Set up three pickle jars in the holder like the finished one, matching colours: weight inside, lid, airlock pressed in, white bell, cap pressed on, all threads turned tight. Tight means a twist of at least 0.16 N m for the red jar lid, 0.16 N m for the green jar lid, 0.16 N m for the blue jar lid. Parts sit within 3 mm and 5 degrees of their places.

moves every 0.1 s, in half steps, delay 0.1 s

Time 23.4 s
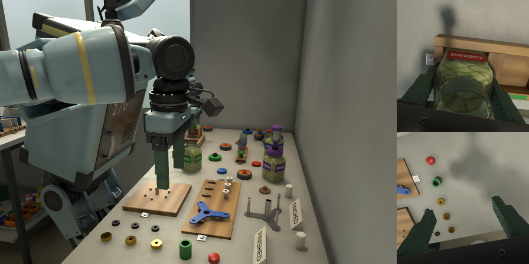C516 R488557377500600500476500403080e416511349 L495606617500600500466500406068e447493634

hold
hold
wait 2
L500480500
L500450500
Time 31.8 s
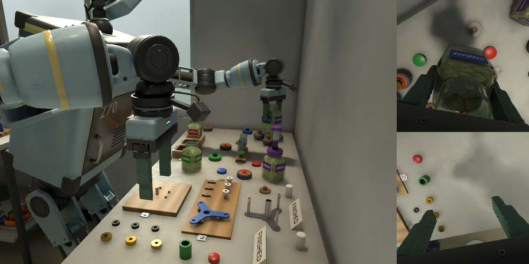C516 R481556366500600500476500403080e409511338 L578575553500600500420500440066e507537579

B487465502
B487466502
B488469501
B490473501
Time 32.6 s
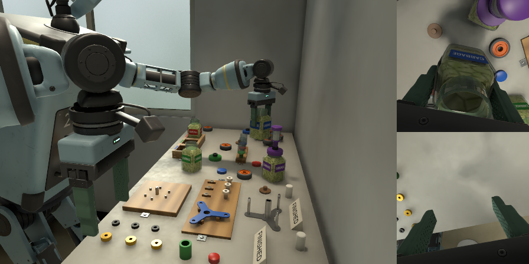C516 R466557343500600500477500403080e395511314 L561574530500600500421500439066e490537556

hold
hold
hold
hold
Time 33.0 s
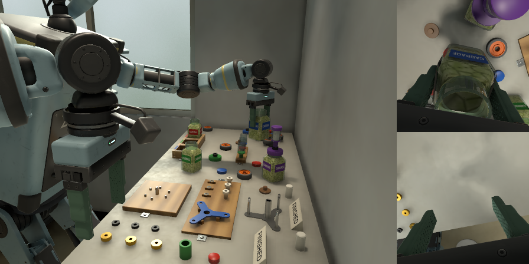C516 R466557343500600500477500403080e395511314 L561575530500600500421500439066e490537556

hold
hold
hold
L476500512500494500500
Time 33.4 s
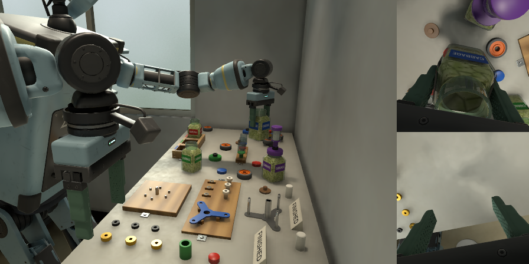C516 R466557343500600500477500403080e395511314 L561575530500600500421500439066e490537556

L450502526500488500500
L427504540500482500500e447510578
L412504546500478500500e434498592
L404506549499476502500e425492591
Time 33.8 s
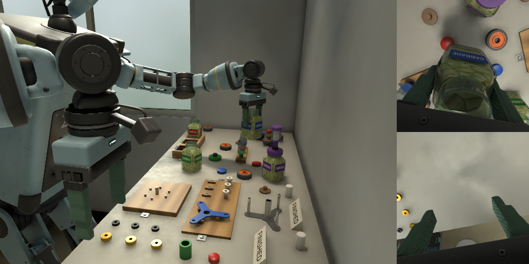C516 R466557343500600500477500403080e395511314 L549576536501600500428501431066e479539572

L404508549499476502500e420488582
L406508550501476503500e416478578
L403508551501476503500
L403508551499476502500
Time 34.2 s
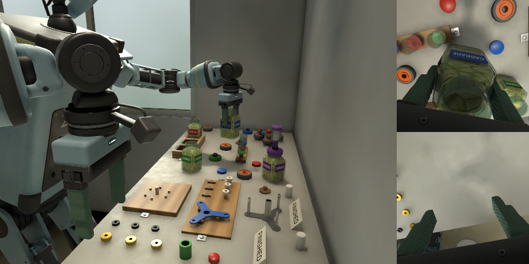C516 R466557343500600500477500403080e395511314 L528578547500600500441500419066e461534589

L404508549500474500500
L404510549502474501500
L407514548502476501500
L409518549499476502500
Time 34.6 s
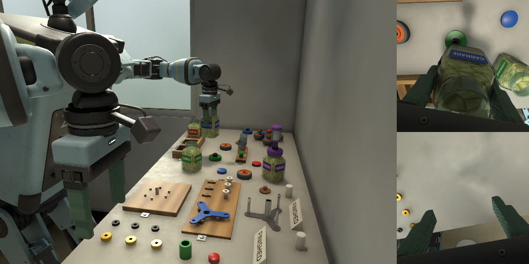C516 R466556343500600500477500403080e395511314 L508581558500600500457500410066e440515600

L409522547499478502500
L415532546500480500500
L428542539500482500500
L452544527500486500500
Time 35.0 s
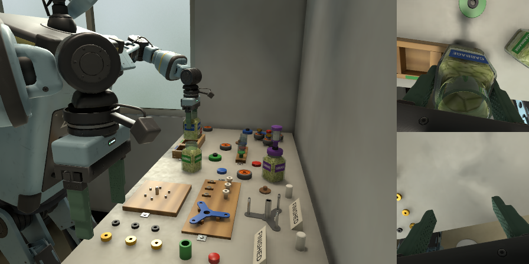C516 R466557343500600500477500403080e395511314 L489588568500600500472500404066e427496600

L475538514
L490520506502498501500
L497504501
hold
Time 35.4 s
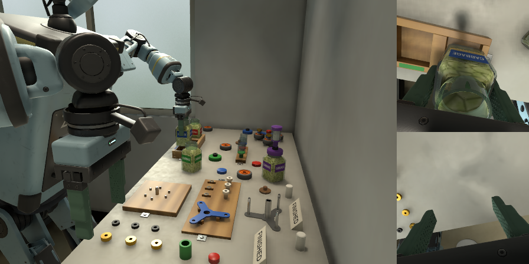C516 R466557343500600500477500403080e395511314 L483595570500600500477500403066e427496600

hold
hold
L502502501
L504506500
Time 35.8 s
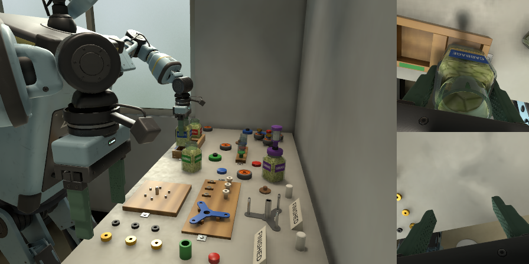C516 R466556343500600500477500403080e395511314 L483595570500600500477500403066e427496600

L504506500500502500500
L504506500
L504506502
L502508501500502500500
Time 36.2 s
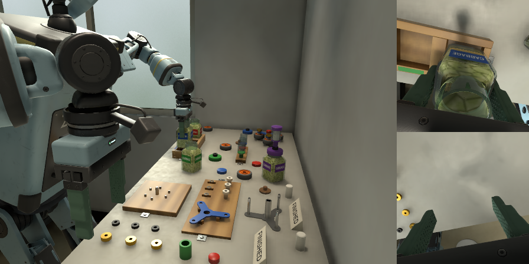C516 R466557343500600500477500403080e395511314 L484597570500600500476500403066e428497600

L502506501
L500506500
L501508498
L501508498
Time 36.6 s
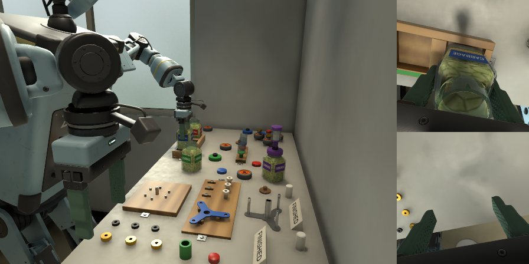C516 R466556343500600500477500403080e395511314 L485600571500600500475500403066e430499600

L500508500
L500506500
L500506500
L500506500
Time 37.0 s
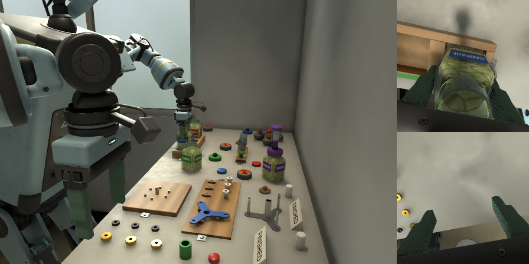C516 R466556343500600500477500403080e395511314 L485602571500600500475500403066e430500600

L500508500
L500508500
L498508499
L498508499
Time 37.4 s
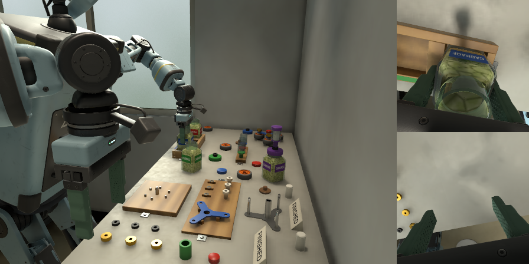C516 R466557343500600500477500403080e395511314 L485604571500600500475500403066e431501600

L500508500
L500506500
L500506500
L500508500
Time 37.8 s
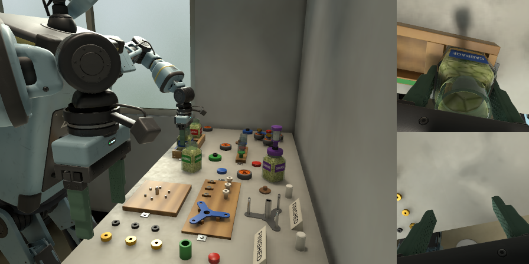C516 R466556343500600500477500403080e395511314 L485606571500600500475500403066e432503600

L500498500
hold
hold
hold
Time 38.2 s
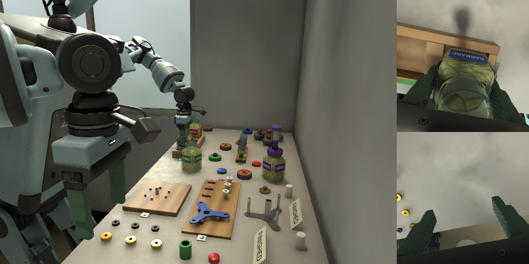C516 R466557343500600500477500403080e395511314 L485606571500600500475500403066e432503600

hold
hold
L501500498500500500512
hold
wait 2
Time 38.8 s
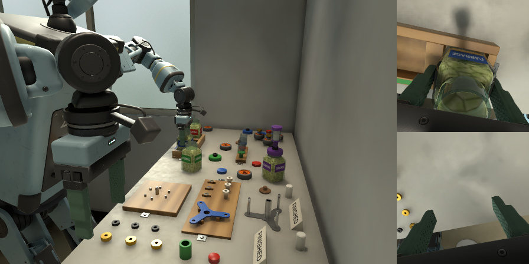C516 R466556343500600500477500403080e395511314 L485606571500600500475500403078e432503600

L500496500
L499474502
L499446502
L498424499
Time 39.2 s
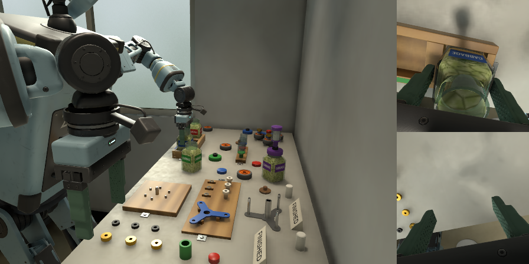C516 R466557343500600500477500403080e395511314 L485602571500600500475500403078e430499600

L499416493500502500514
L502426471500508500500
L505448444499518502500
L510470413499528502500
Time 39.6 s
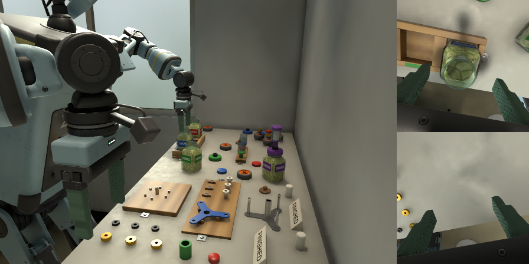C516 R466557343500600500477500403080e395511314 L485586566500600500471500404092e426494599

L512488391500536500500
L511502386500536500500
L510506395500534500500
L509504419500526500500
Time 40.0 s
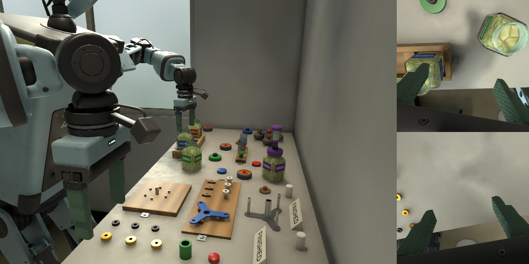C516 R466557343500600500477500403080e395511314 L487583546500600500450500413092e436507600

L505504444500518500500
L502502471
L500500491
L500500500498500499500
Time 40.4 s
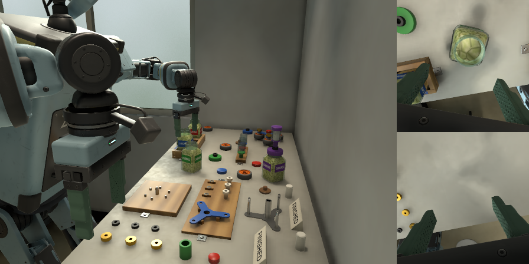C516 R466557343500600500477500403080e395511314 L488584533500600501438500421092e446525598

hold
hold
hold
hold
L500502500
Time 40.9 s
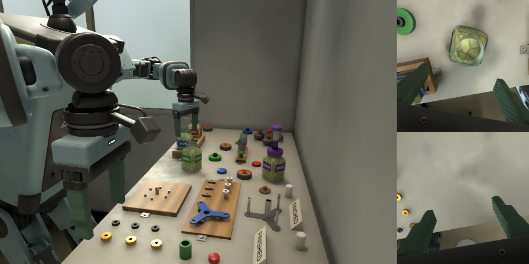C516 R466557343500600500477500403080e395511314 L488584533500600500438500422092e446524598

hold
L500502500
hold
hold
hold
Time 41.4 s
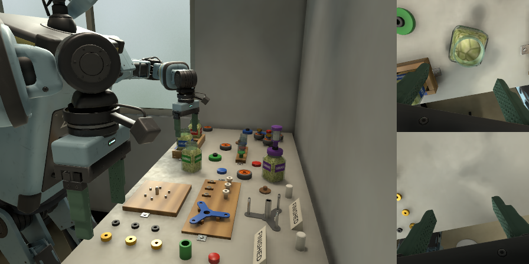C516 R466557343500600500477500403080e395511314 L488584533500600500438500422092e446524598

L514514487
L527530474502498501500
L525542475e532554478
L515544485500498500500e516530486
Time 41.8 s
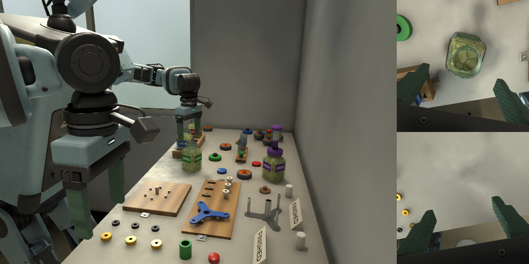C516 R466557343500600500477500403080e395511314 L492590529500600500439500421092e451534594

L506546494
L501550498
L502548501
L500548500
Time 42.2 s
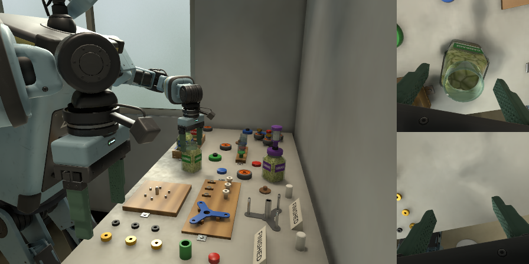C516 R466556343500600500477500403080e395511314 L493600529500600500439500421092e452538593

L500542500
L500534500
L500520500
hold
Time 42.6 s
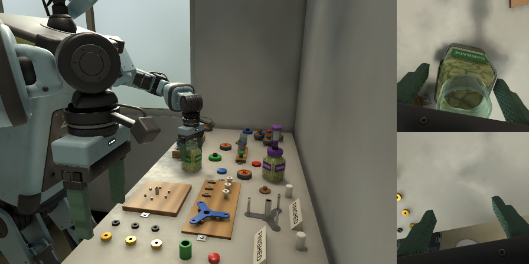C516 R466556343500600500477500403080e395511314 L493608528500600500439500421092e451541592

hold
L500498500500500500467
hold
L500500500
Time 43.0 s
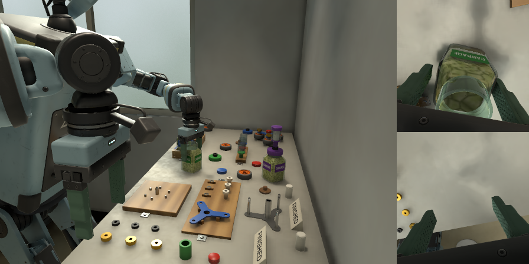C516 R466557343500600500477500403080e395511314 L493608528500600500439500421070e451541592

hold
hold
hold
L500500500500500500493
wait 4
L500470500
L499438502
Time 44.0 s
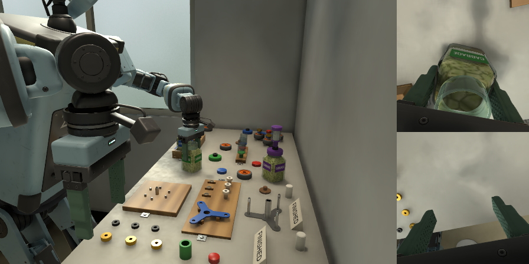C516 R466557343500600500477500403080e395511314 L493607528500600500439500421066e451540592

L500408509500498500500
L499390520500496500500
L497388539500492500500
L497400557500490500500
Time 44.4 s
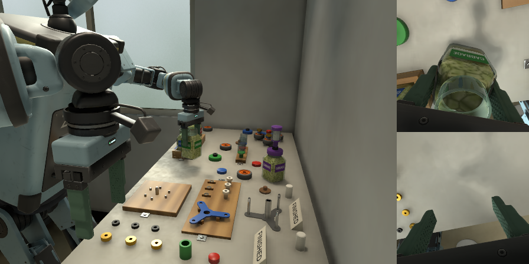C516 R466556343500600500477500403080e395511314 L493587532500600500441500419066e449528596

L497416575500486500500
L498430589498482499500
L497446600500482500500e416384510
L494460605500480500500e420408498
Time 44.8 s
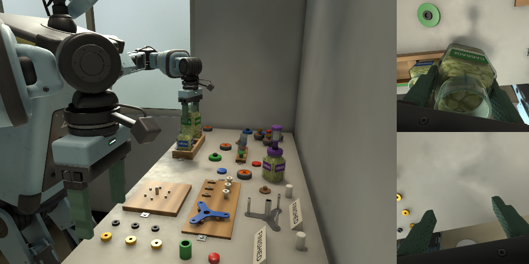C516 R466556343500600500477500403080e395511314 L492570549500600499451499413066e433503600

L495472613501480498500
L495486613501480498500
L496502611503480499500
L496522606502480501500
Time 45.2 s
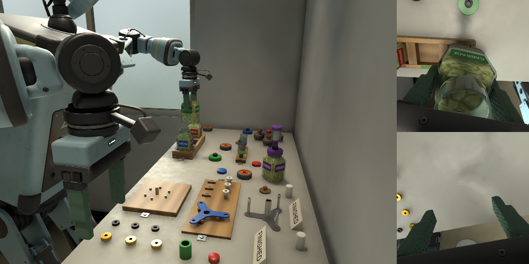C516 R466556343500600500477500403080e395511314 L491566573500600499464500407066e420491599

L497552591502482501500
L497576573500486500500
L498594546500492500500
L499594524502496501500
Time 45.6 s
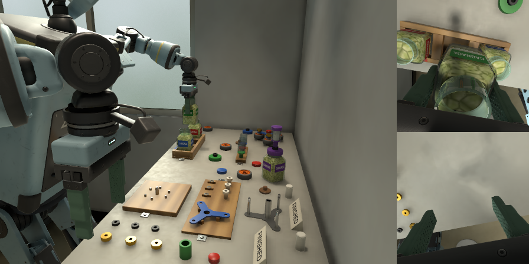C516 R466557343500600500477500403080e395511314 L490577591500600500475500403066e420492599

L498580508502498501500
L500558500
L499530497
hold
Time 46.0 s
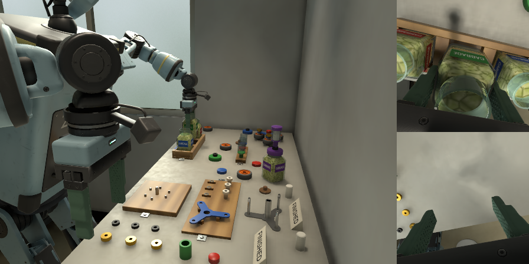C516 R466556343500600500477500403080e395511314 L490594594500600500477500403066e425498600

L501496498
L501496498
hold
hold
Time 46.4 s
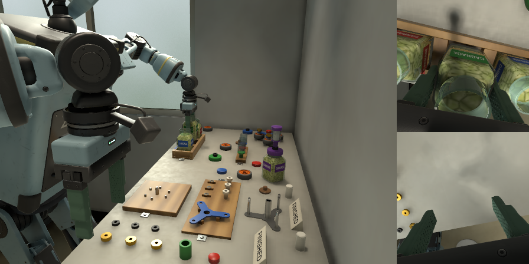C516 R466556343500600500477500403080e395511314 L490596594500600500477500403066e426498600

L500500500
L498504499
L498508499
L500508500500498500500
L499508502
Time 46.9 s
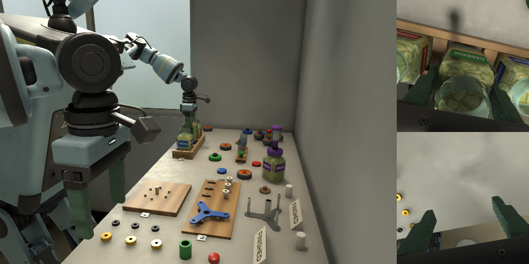C516 R466557343500600500477500403080e395511314 L490597594500600500477500403066e427499600

L499508502
L498508499
L499508497
L501508498
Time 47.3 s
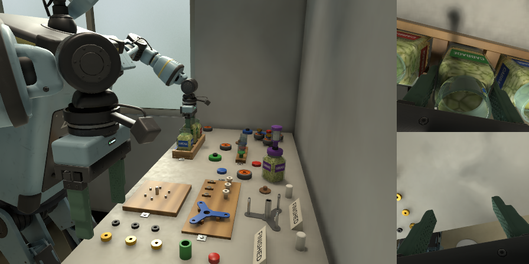C516 R466556343500600500477500403080e395511314 L490600594500600500478500403066e427500601

L500508500
L500508500
L500508500
L500508500
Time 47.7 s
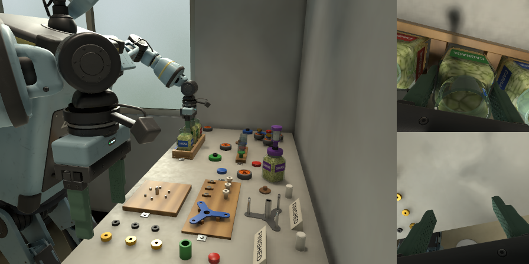C516 R466556343500600500477500403080e395511314 L490602594500600500478500403066e428501601

L500508500
L500508500
L500508500
L500508500
